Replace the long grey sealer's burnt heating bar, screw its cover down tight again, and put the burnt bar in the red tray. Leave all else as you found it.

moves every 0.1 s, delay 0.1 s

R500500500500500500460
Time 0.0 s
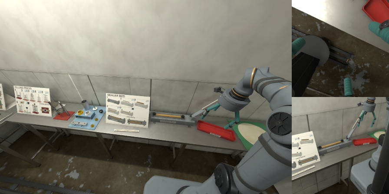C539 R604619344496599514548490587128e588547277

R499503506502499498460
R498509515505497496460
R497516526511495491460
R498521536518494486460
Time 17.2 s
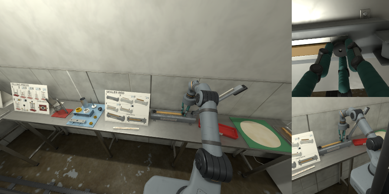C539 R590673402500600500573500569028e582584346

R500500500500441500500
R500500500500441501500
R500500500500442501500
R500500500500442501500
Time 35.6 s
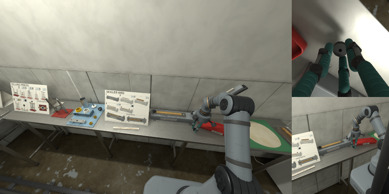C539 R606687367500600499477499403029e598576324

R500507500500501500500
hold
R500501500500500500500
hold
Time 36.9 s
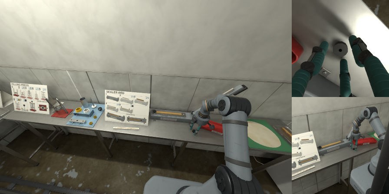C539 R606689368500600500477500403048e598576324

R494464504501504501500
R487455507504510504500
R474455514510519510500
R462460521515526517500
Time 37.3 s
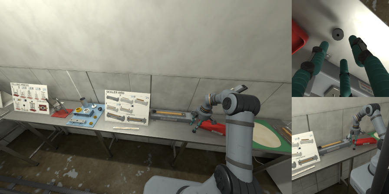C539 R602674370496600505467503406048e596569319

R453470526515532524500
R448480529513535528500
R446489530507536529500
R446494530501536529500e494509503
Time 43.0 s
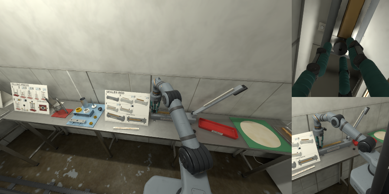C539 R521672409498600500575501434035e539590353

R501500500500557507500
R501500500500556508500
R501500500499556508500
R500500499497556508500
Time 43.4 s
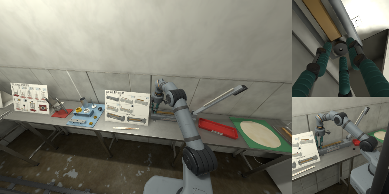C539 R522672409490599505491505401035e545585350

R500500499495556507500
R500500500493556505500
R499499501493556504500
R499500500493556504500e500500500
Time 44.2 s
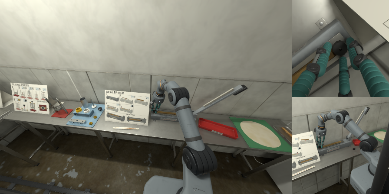C539 R521672409487599507403485520035e545582349

R501500500493552503500
R501500500496533502500
hold
R500500500500501500500
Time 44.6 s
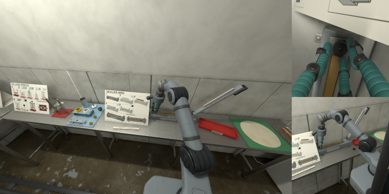C539 R522672409487599507425486565035e545581350

hold
R499500500500499500487
R500500500501496500500
R500500500502490499500
R500499500504472498500
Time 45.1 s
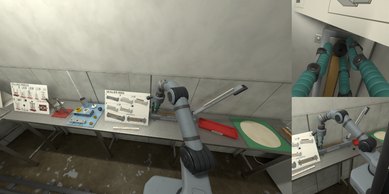C539 R522672409487599507423485562030e545581349

R500499500506454497500
R500499500507445496500
R500499501507444496500
R500500500508444496500
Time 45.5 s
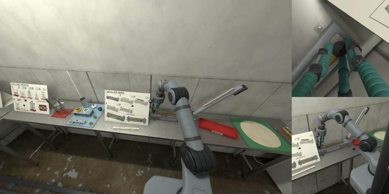C539 R522672409487599506401487499029e545583350

R500500500508444496500
R500500500508444496500
R500500500507444496500
R500500500507444496500
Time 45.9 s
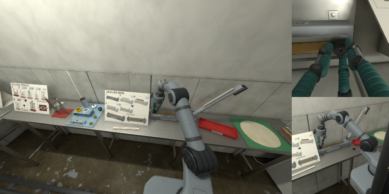C539 R522672409487599506435496424029e546584350

R500500500506444495500
R500500500504444493500
R500500501503444491500
R500500501502444492500
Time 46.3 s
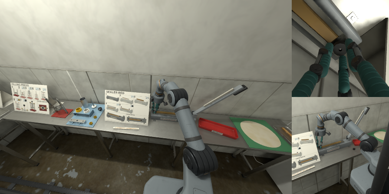C539 R522672409491600503512504401028e543587351

R500500501501444493500
R500500500500443494500
R500500500500447496500
R500500500500467498500
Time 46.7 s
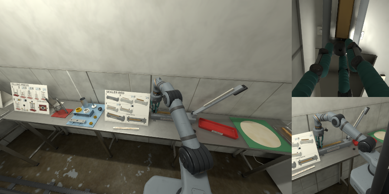C539 R521672409499600500582501443028e538590353

hold
hold
hold
R500500500500503500510
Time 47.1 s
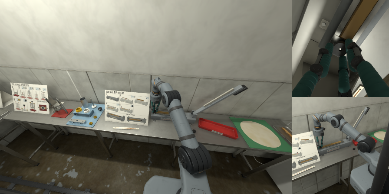C539 R521672409500600499592500460028e538590354

R500500500501510500507
R500500500501529501500
R500499500501547502500e507498497
R501499500500555504500
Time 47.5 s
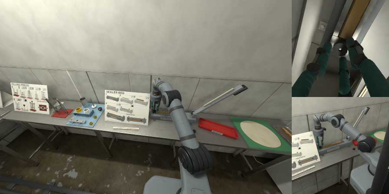C539 R521672409498600500576501434035e539589353

R501500500500556507500
R501500500500556508500
R501500499499557508500
R500499500497557508500
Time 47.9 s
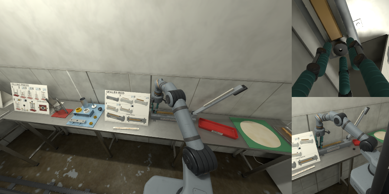C539 R522672409491599505502505400035e545585350

R500500500495556507500
R500500500494556505500
R500500500493556504500
R499500500493555504500
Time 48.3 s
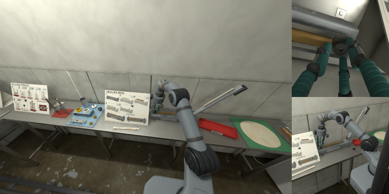C539 R522672409487599507426495432035e546583349

R500500500493555504500
R500500500493556504500
R500500500492556504500
R500500500492556504500
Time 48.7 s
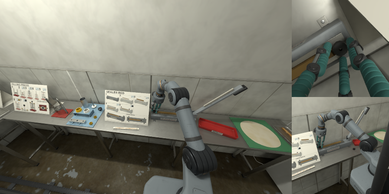C539 R522672409487599507401486510035e545582350

R500501500493552503500
R500500500496533502500
hold
hold
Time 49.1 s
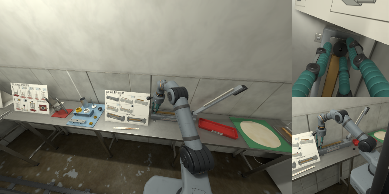C539 R522672409487599506425486565035e544581350

hold
R500500500501496499487
R500500500501489499500
R500500500503471498500
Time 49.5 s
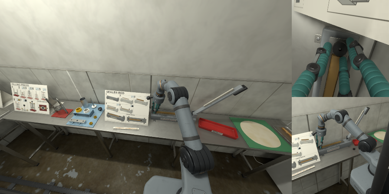C539 R522672409487599507424486563034e544581349

R500500500506454497500e505505499
R500500500508446496500
R500500500508444497500
R500500500507444497500
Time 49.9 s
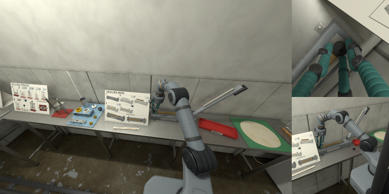C539 R521672409487599506401487499029e546583349

R500500500508444496500
R500501500508444496500
R500501500508444496500
R500500500507444495500
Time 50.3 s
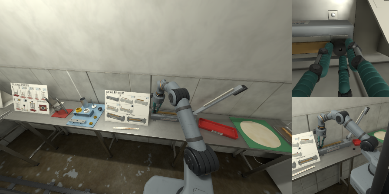C539 R522672409487599506435496424029e546584350

R500500501506444494500
R500500501504444493500
R500500501502444492500
R500500501501443492500
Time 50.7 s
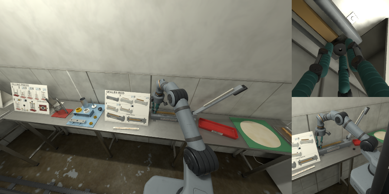C539 R522672409491600503512504401029e543587351

R500501500501443493500
R500500500501444495500
R500500500500447496500
R500500500500466498500
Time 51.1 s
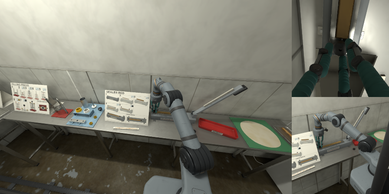C539 R521672409498600500576502435029e539589353

R500500500500488499500
hold
hold
R500500500500504499510
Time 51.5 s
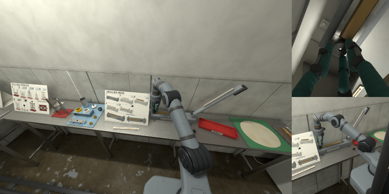C539 R521672409500600500592500460029e538590353

R501500500500511500506
R501501500500529501500
R500500500501546502500e506498497
R500500500501555505500
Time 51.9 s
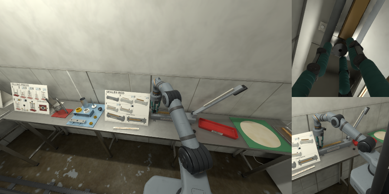C539 R521672409499600500575501434035e539590353

R501500499501557507500
R501500500499557508500
R500499500498556508500
R500500500497556507500
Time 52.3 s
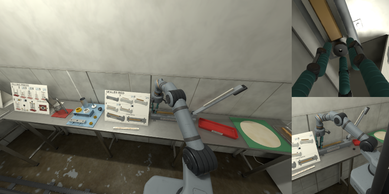C539 R522672409491599504501504400035e545586350

R500500500496556506500
R500500500494556506500
R500500500493556505500
R500500500493556504500
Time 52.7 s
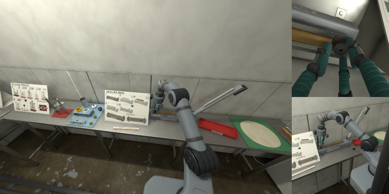C539 R522672409487599507426495432035e546583349

R499500500493555503500
R500500500492555504500e500501500
R500500500493556504500
R501500500493556504500
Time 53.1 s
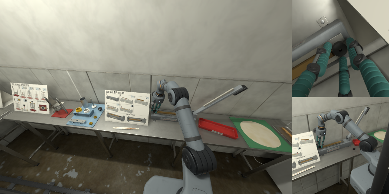C539 R522672409487599506401486509035e546582349

R500500500493552503500
R500500500495533502500
hold
hold
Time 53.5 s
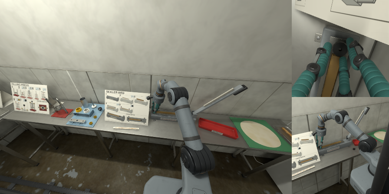C539 R522672409487599506424486564035e545582350

R500500500501500500500
hold
hold
R500500500500496500487
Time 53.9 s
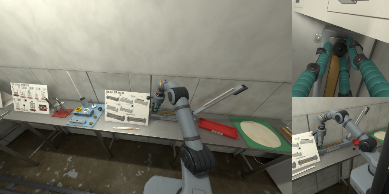C539 R522672409487599507426486565035e545581349

R500500500501489499500
R500500500504471498500
R500500500506454497500
R500500500507446496500
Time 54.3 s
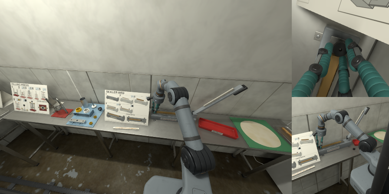C539 R522672409487599506409485539029e545582350

R500500500508444496500
R500500500508444496493
R500500500507444497504
R500500500507444496500
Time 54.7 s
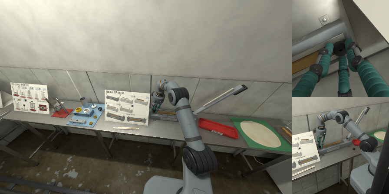C539 R522672409487599507406490468028e545583349

R500500500508444496500
R500500500507444496500
R500500500506443495500
R500500501504443493500
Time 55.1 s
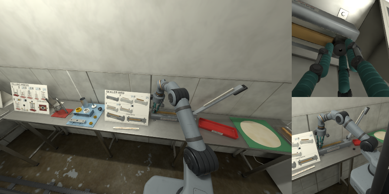C539 R522672409488599505470501405028e545584350

R500500500503444492500
R500500500501444492500
R500500500500443493500
R500500500500443494500
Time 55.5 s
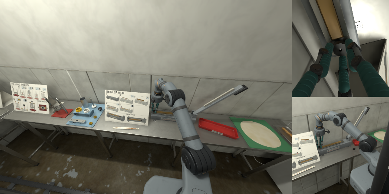C539 R521672409496600501552503415028e540589353

R500500500501448496500
R500500500500467498500
hold
R501500500500498500500
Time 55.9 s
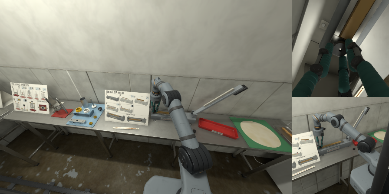C539 R521672409500600500592500460028e538590353

hold
hold
R501500500500504500510
R501500500500511500507
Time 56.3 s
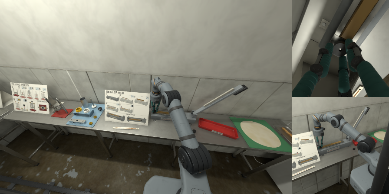C539 R521672409500600500591500458029e538590353

R500500500501529501500
R499500500501547503500e508497497
R500500500501555505500
R502500500501556507500
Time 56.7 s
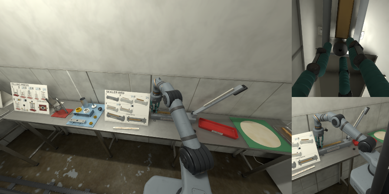C539 R522672409497600502551503414035e541589352

R500500500500556508500
R500499500498557509500
R500500500496556508500
R501500500495556506500
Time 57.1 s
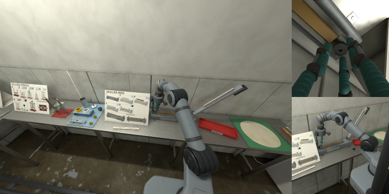C539 R522672409488599506470502405035e546585350

R499500499494556505500
R499500500493556504500
R500500500493556504500e500500501
R500500500493555504500
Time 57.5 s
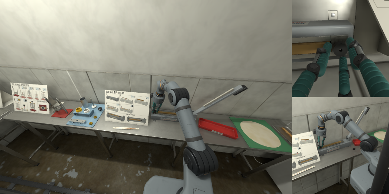C539 R522672409487599506410491458035e546583349

R501499500493556504500
R500499500493556504500
R500501500493556503500
R500501500493552503500
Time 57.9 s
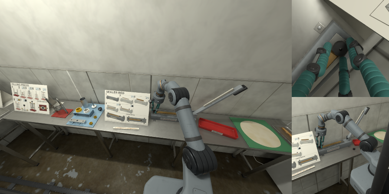C539 R522672409487599507406485530035e546582349

R500500500496533502500
hold
R500500500500501500500
hold
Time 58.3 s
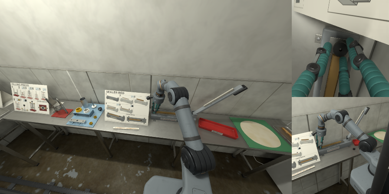C539 R522672409487599507425486565035e545582349

R500500501500499500487
R500500500500496500500
R500500500501490499500
R500500500504472498500
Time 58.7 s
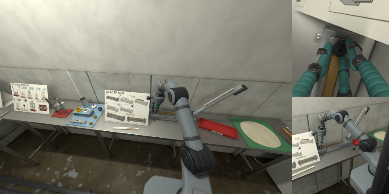C539 R522672409487599506421486559030e545582350

R500500500506454497500
R500500500507445497500
R500500500508444496500
R500500500508444496500
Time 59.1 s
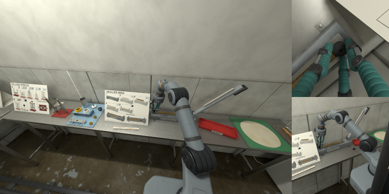C539 R522672409487599506401488488029e545583349

R501500500508444497500
R501500500507444497500
R500500500508444496500
R500500500507444495500
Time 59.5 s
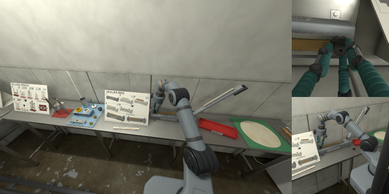C539 R522672409487599506442497418029e546584349

R500500500506444494500
R500500501504444493500
R500500501503444492500
R500500501501443492500
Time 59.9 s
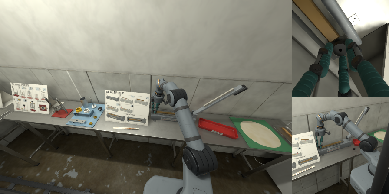C539 R522672409492600503523504403029e543587351

R500501501500444493500
R500501500501444495500
R500501500501447497500
R501501500500466498500
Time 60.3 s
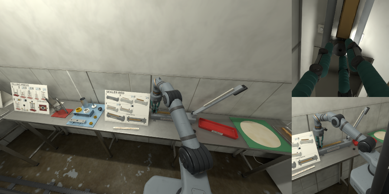C539 R521672409499600500587501450029e539590353

hold
hold
hold
R501501500500504499510
